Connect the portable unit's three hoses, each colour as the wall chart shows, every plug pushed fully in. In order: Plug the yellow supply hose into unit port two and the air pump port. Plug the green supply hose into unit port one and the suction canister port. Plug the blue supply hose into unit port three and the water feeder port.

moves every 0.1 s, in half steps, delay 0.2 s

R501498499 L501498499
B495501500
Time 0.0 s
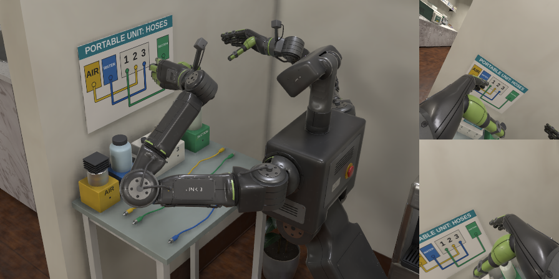C531 R518655670407536494483472594096t515488623i521606624m504606625r487607622l472604602e607698686 L479644600514527595598507484096t515512623i521394624m504394625r487393622l472396602e461684507

B483504500
B467508500
B455511500
L512492481 B449512500
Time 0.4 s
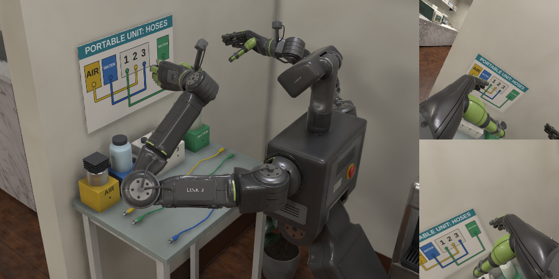C531 R521656666407536494483472595096t515488623i521606624m504606625r487607622l472604602e612698681 L482644597514527595598506483096t515512623i521394624m504394625r487393622l472396602e466684501

B452511500
B461509500
R487506512 B475506500
hold
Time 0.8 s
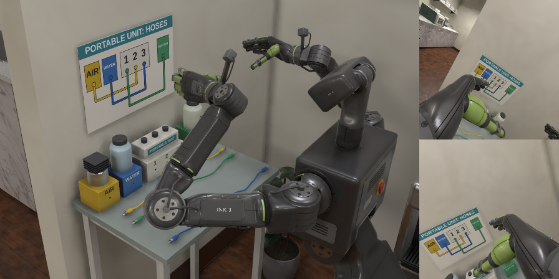C531 R538654647407535495484471594096t515488623i521606624m504606625r487607622l472604602e625698665 L499643577514526596598508484096t515512623i521394624m504394625r487393622l472396602e480684485

hold
hold
hold
hold
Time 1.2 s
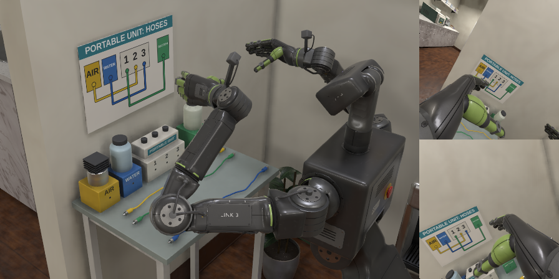C531 R537656648407536494483472595096t515488623i521606624m504606625r487607622l472604602e627698664 L497644578514527595598506484096t515512623i521394624m504394625r487393622l472396602e481684484

hold
hold
hold
hold
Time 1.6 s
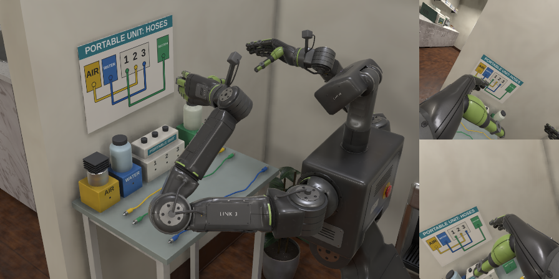C531 R538655646407535495484471594096t515488623i521606624m504606625r487607622l472604602e627698664 L499643577514527595598507484096t515512623i521394624m504394625r487393622l472396602e481684484

hold
hold
Li499500500m500510500r500504501
Li497500500m500534493r500524499l501512505
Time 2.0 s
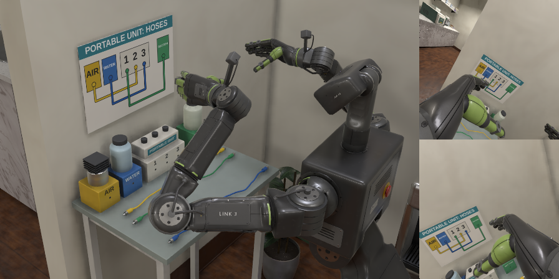C531 R538655647407536494483472594096t515488623i521606624m504606625r487607622l472604602e627698664 L498644578514527595598507484096t515512623i521394624m504394625r487393622l472396602e481684484

Li495500500m501555471r501557481l505543504
Li495500500m502548457r502559455l507562480
Lm502526462r502537451l505549456
Lm501507480l503521459
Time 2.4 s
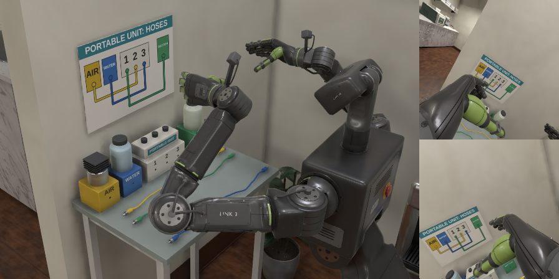C531 R538655647407536494483472594096t515488623i521606624m504606625r487607622l472604602e627698664 L498644577514527595598507484075t515512623i516395624m505449598r488450602l476441604e481684484

Lm500502493r501501489l501502478
Lm500500495l500499492
Lm500500496r501500498
Lr500500498l500499497
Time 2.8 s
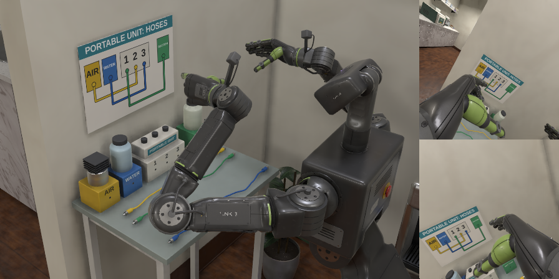C531 R538655647407536494483472594096t515488623i521606624m504606625r487607622l472604602e627698664 L498644577514527595598507484072t515512623i515395624m506456577r490460570l479461562e481684484

Lr500499496
hold
Rm500499500 Lr500500498
Ri498500500m500488501r500494501l500499500
Ri496500500m500457488r500467498l502482507
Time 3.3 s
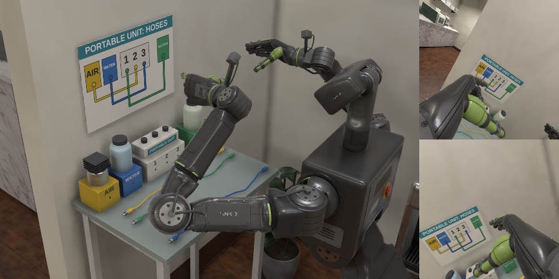C531 R538655647407536494483472594096t515488623i521606624m504606625r487607622l472604602e627698664 L498644577514527595598507484072t515512623i515395624m506456574r490460566l479460559e481684484

Ri495500500m502442464r502439474l505451500
Rm502457455r502445453l507438474
Ri498500500m502481466r504471452l505457454
Rr502493474l503486462
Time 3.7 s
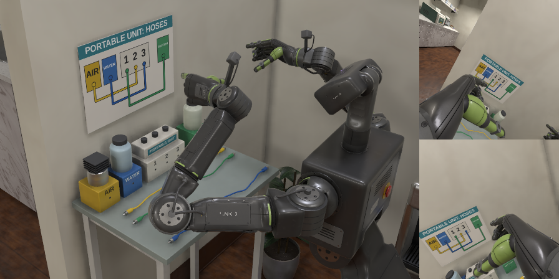C531 R538655647407536494483472594073t515488623i516605624m505548593r489546597l475553601e627698664 L498644577514527595598507484072t515512623i515395624m506456574r490460566l479461559e481684484

Rm500498493r500499492l501500481
Rm500500495r500500495l501501493
Rm500500497r500501495
Rr500500498
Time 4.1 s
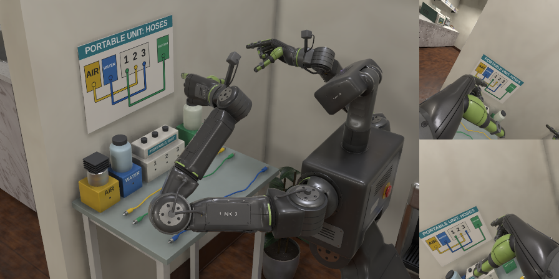C531 R538655647407536494483472594071t515488623i515605624m506543575r490540570l479539561e627698664 L498644577514527595598507484072t515512623i515395624m506456574r490460566l479461559e481684484

Rr500500499
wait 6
Le505486482
Le510472464
Le512470460
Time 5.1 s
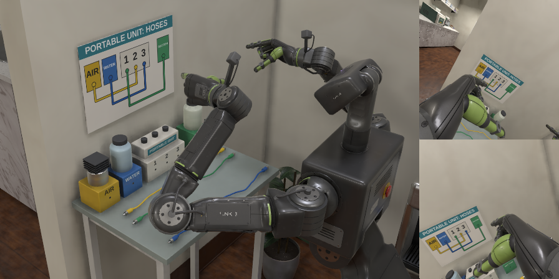C531 R538655647407536494483472594071t515488623i515606624m506543574r490540567l479539560e627698664 L498644578514527595598507483072t515512623i515395624m506456574r490460566l479461559e482683482

Le513472464
Re506494500 Le511478474
Re524478500 L500498497
Re535472500
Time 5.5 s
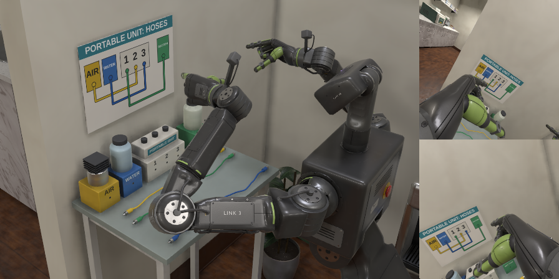C531 R538655647407536494483472594071t515488623i515606624m506543574r490540567l479539560e627698664 L499644577514527595598507484072t515512623i515395624m506456574r490460566l479461559e484677475

Re534472499
Rt500502501i500498501e531474499 Lt500498501i500504501
R500508506492496500500t500512501i500489501e537484496 L493508498502502493500t500488502i500517502
R496524517482492501500i500488501 L482522501504506480500t500488501i500517501
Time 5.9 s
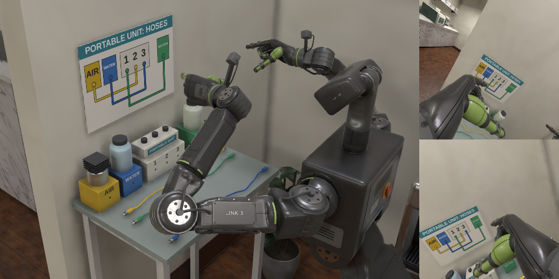C531 R538655647407536494483471594071t515488623i515605624m506543574r490540567l479539560e634692663 L498644577514527595598507484072t515512623i515395624m506456574r490460566l479461559e484677474

R490540528467488503500t500513501i500487500 L467540503506508465500t500487500i500513500
R486552535455484504500i500488500 L459554505508510455500i500511500
R487558536446484506500t500506498i500486500 L454560506511512450500i500513500
R489556532444486507500t500509499i500487500 L455558504514510447500t500496498i500512500
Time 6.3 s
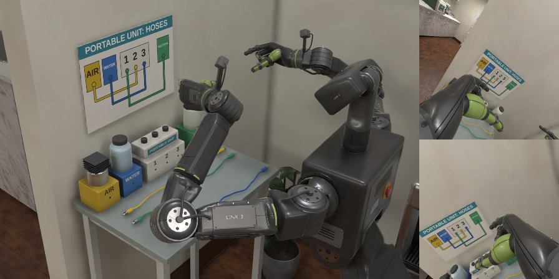C531 R536662651407533482477489597049t515502625i515590625m506543574r490540567l479539560e644694661 L494650578523520595597489479048t515497627i515413625m506456574r490460566l479461559e485685470

R490552528444490510500t500511500i500488500 L459556502515506446500t500489500i500512500
R490550528444492510500t500512500i500489500 L463556504517506447500t500487500i500505500
R490552525444494510500t500511500i500496500 L466556504517506447500t500488500i500505500
R489550524446496512500t500509500i500496500 L466554504517504447500t500490500
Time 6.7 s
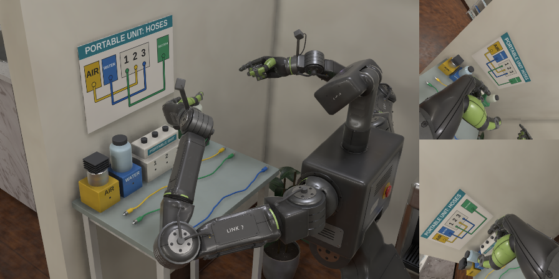C531 R533673657409514462467527590031t515513624i516574625m506543574r490540567l479539560e652697658 L484662580533499594584455470032t515489624i515429626m506456574r490460566l479461559e487695463

R489548521446498514500t500499500r500500499 L469552504518502448500t500501500
R491548519444500516500t501507499i501487498m500500498r500501498l500500499 L470552506519500450500t500492499i501512498m500500499r500500499l500500499e512528484
R494546517445502517500t500504500i499499500m500501500r500500499l500499500 L474550504521498449500t500496500i500501500m500500501r499500500l500501500
R492544515445502517500t501511498i501492498m500500499r500500499l500500499 L474550504521498449500m500500501
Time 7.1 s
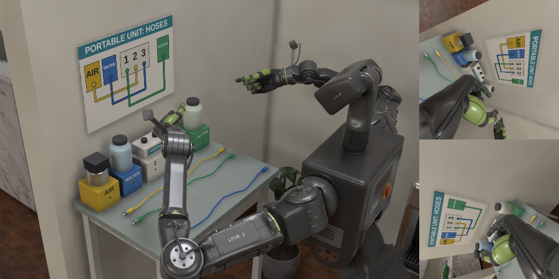C531 R530684663410488459460557571020t515520624i516569625m506543574r490540566l479539560e655700657 L477673581530473591560431460022t515481624i515432625m506456574r490460566l479461559e490703460

R492544512447504516500t499501501i499505501 L477550505522498450500i499494501r500500501l500500501
R491542511447504519500m500500501r500500501l500500501 L478546506522496450500t500499500
R491540511448504520500t499497501l500500501 L478544506524496449500
R492540510448506520500 L481544506525496450500
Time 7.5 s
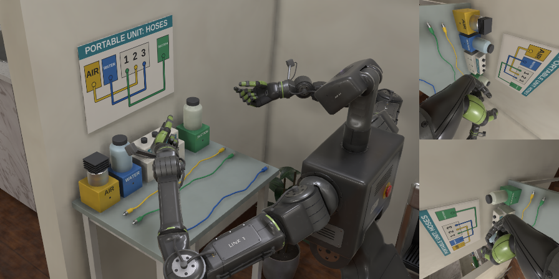C531 R528692667412462471452576544011t515527624i516564625m506543573r490540565l479539559e656704656 L470684582514450585532421448017t515476624i515432626m506456575r490460566l478461560e492710459

R493538507448508520500e490526501 L484544506526494452500
R491536505448508523500e486524502 L484542506526492452500
R491532505449508524500e482532501 L486540505526492452500
R491532502449508524500e479542495 L487538506528492453500
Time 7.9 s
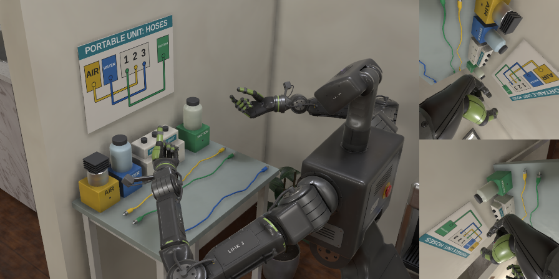C531 R526701670420441494441579516015t515526624i515568626m506544574r490540566l479539560e653710656 L465693584488434574505425434016t515475624i515432626m506456575r490460566l478461560e494719461

R491532502449510524500e479548492 L487536506528490453500
R491528502451510526500 L488536508528490453500
R492526500451510526500 L490532507529490455500
R492522500452510527500 L490532507529490455500
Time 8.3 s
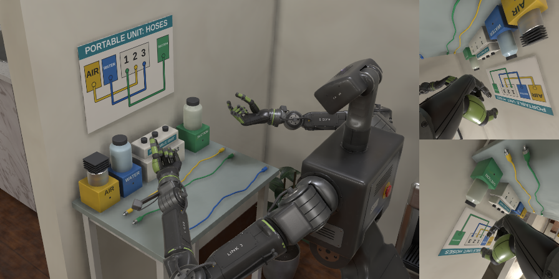C531 R524707672433430524427567491015t515526624i515568626m506544574r490540566l479539560e649720654 L461701585459430558485442420016t515475624i515432626m506456575r490460566l478461560e495725465

R492520500452510527500 L490530507529488455500
R492520500452512527500 L491530508530486456500
R492520500451512526500 L491528508530486456500e515542540
R492522500451512526500 L490528507529486455500
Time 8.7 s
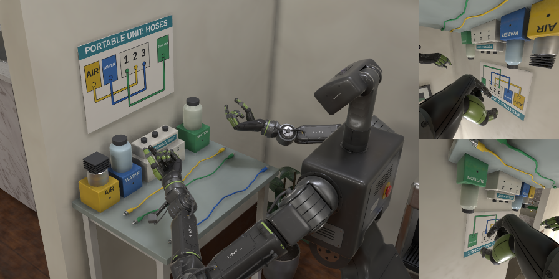C531 R523713674450433555414544476015t515526624i515568626m506544574r490540566l479539560e642732650 L457709586432438539477468408016t515475624i515432626m506456575r490460566l478461560e498735472

R492520500451512526500 L490528507529486455500
R490522501451514526500e457544474 L491528508529484455500
R491524502452516525500 L491526508528484456500
R490524504451516523500 L490528509528482456500
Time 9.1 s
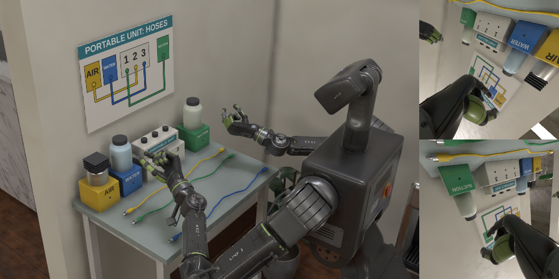C531 R522718676468450581405516473015t515526624i515568626m506544574r490540566l479539560e634742644 L454717587411459518481497402016t515475624i515432626m506456575r490460566l478461560e502744482

R490526504449516522500 L487528506528480456500
R490526504449518522500 L488530508526480455500
R488526505451520520500 L487530506525478456500
R487528506451520517500 L485530508522476456500e520514563
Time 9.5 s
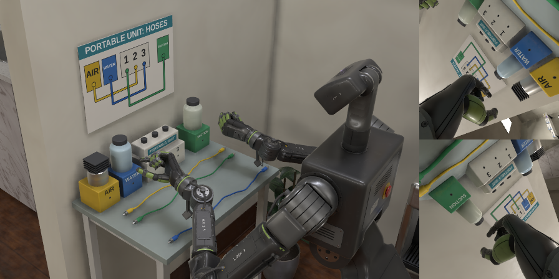C531 R520726678486480597402491484015t515526624i515568626m506544574r490540566l479539560e623750637 L450724589401489500498521402016t515475624i515432626m506456575r490460566l478461560e508751494

R488528508451522515500 L485532508521476454500e517506566
R490528509451526515500 L487530509519474456500e517502569
R488530508451528512500 L485532511515472457500e505490568
R488530508451528509500 L484534509511470455500e487474563
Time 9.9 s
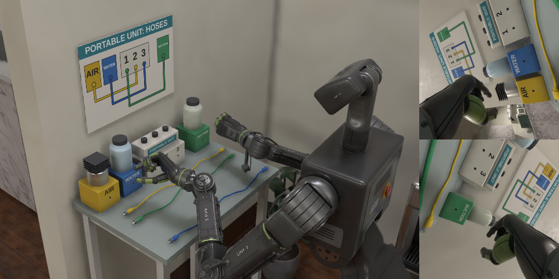C531 R518734680502516599403476506015t515526624i515568626m506544574r490540566l479539560e610755630 L447733590405524483525533409016t515475624i515432626m506456575r490460566l478461560e512753508

R488530511453532505500 L483534508508466455500e474460561
R488532511455534501500e427472497 L484532509503466456500e478456566
R488528508459532497500e440456520 L487528509499468463500e491460568
R493524507468528494500e450452529 L491526508493472469500
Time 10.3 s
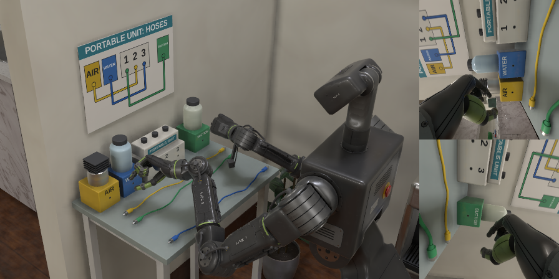C531 R516743682522551583410478537015t515526624i515568626m506544574r490540566l479539560e594752625 L444743592424555465555526421016t515475624i515432626m506456575r490460566l478461560e509746521

R494526508478520490500e462462518 L493528507488480478500
R494532508486512488500e473472511 L493532507485488487500
R494524503493506490500e483482508 L494524503488494492500
L499510499
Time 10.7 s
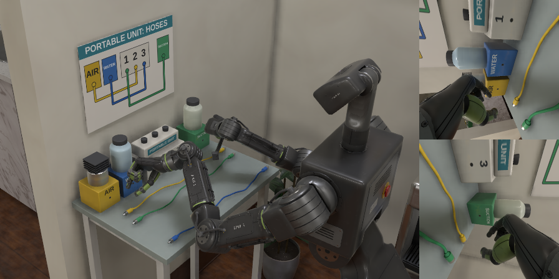C531 R514750684539565565418493556015t515526624i515568626m506544574r490540566l479539560e586744629 L442750593445566449573508432016t515475624i515432626m506456575r490460566l478461560e509739533

R501498499
hold
hold
hold
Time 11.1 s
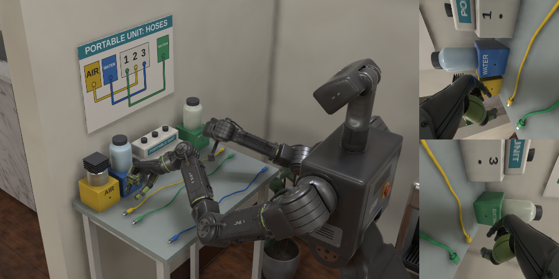C531 R514753684542565563418497558015t515526624i515568626m506544574r490540566l479539560e585743630 L442753593447565445574503433016t515475624i515432626m506456575r490460566l478461560e509739534

hold
R500496497 L500496497
hold
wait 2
R503506503500502500500 L495504491500498500500
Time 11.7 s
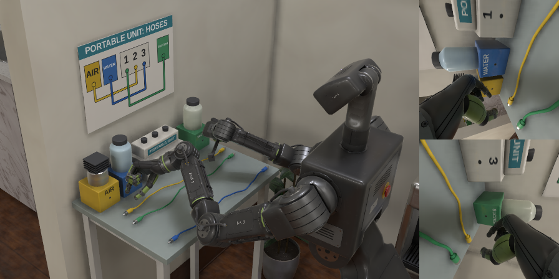C531 R514753684542565564418497557015t515526624i515568626m506544574r490540566l479539560e585743630 L442753593447565445574503433016t515475624i515432626m506456575r490460566l478461560e509739534

R504516507500504500500 L487512485500496500500
R503526506500504500500 L487526485500494500500
R501530501500504500500 L492536488
R503534500 L497542494500498500500
R503534500 L499540496
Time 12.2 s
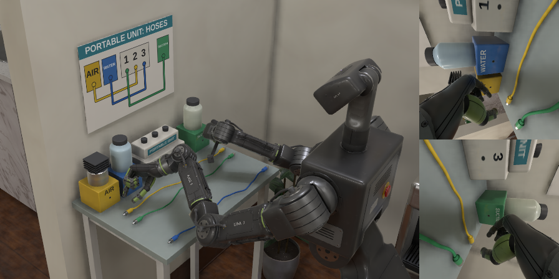C531 R514757685544565562420497560015t515526624i515568626m506544574r490540566l479539560e585744629 L439757591449565443576503435016t515475624i515432626m506456575r490460566l478461560e509740533

R503528497 L501532499
R503522497 L501526499
R501516499 L501520499
R501514499 L500516497
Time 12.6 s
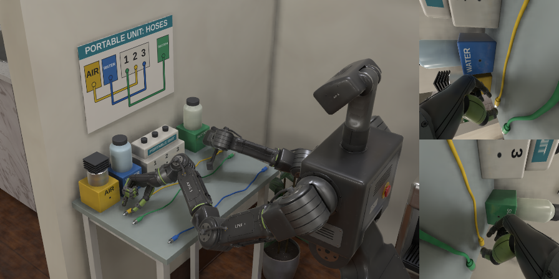C531 R514764685544565562420497560015t515526624i515568626m506544574r490540566l479539560e586746628 L439765590449565443576503436016t515475624i515432626m506456575r490460566l478461560e511742532

hold
L502504496
Rt502499500
Lt503500501
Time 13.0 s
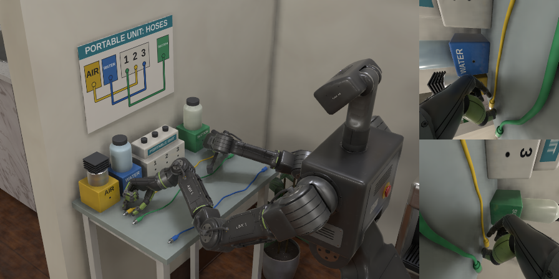C531 R514766685544565562420497560014t513526624i515568626m506544574r490540566l479539560e587746627 L439768590449565443576503435016t513474624i515432626m506456575r490460566l478461560e511742532

Ri500501500
R501502499t503499501 Lt504500501
Rt502504501i500495500 Lt503495500i500506499
Lt502494500i500506500
Rt502506500i500494500
Rt502508500i501494500 Lt503494500i501505500
Ri501494500 Lt502494500i501507500
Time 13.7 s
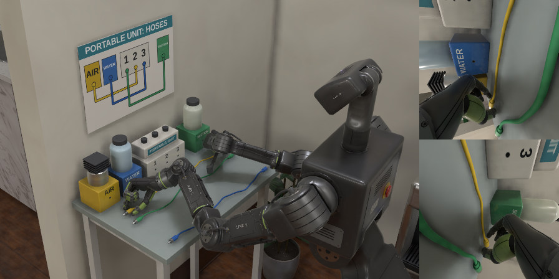C531 R514766685544565562420497560011t513528625i515565626m506544574r490540566l479539560e586746627 L439768590449565443576503435010t513471625i515435626m506456575r490460566l478461560e511742532

Rt502507499i501493499 Lt502494500
Rt502507499i501492499 Lt502494500i501508500
Rt501505499 Lt501494500i501509499
Rt501506498i501492497m500500499r500500499 Lt501496499i501507498m500500499
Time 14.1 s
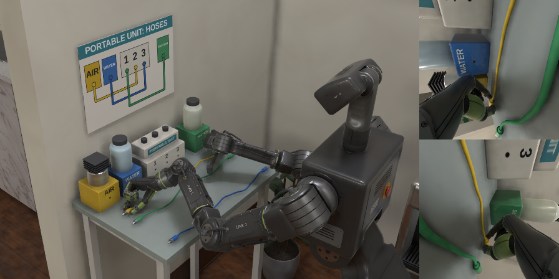C531 R514766685544565562420496560003t514534625i515561626m506544574r490540566l479539560e586746627 L439767591449565443576503435003t514466625i515439627m506456575r490460566l478461560e511742532

Rt502511496i502487495m500500497r500500497l500500497 Lt502491496i502512495m500500497r500499498l501500498
Rt502515494i503483493l501500497 Lt503485494i503517493r500500497
Rt502515495i503484494m500500497r500500497 Li503518493m500500497r500500497l501500497
Rm500500497r500500497l501501498 Lm500500497r500500497
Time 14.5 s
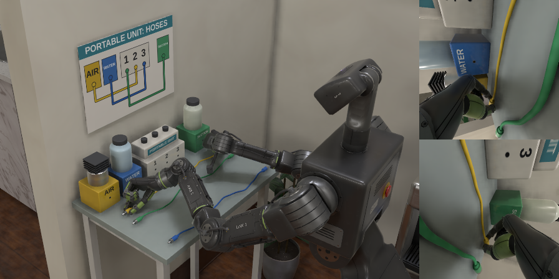C531 R514766685544565563420496560001t514536624i516559626m506544573r490540564l478539558e586746627 L439767591449565443576504435001t514464624i515440626m506456573r490460565l479461559e511742532

Rm500500497r500500497l501500498 Lm500500497r500500497l501500497
Rm500500497r500500497l500500498 Lm500500497r500500497
Rm500500497r500500497l500500498
Lm500500497r500500497l500500498
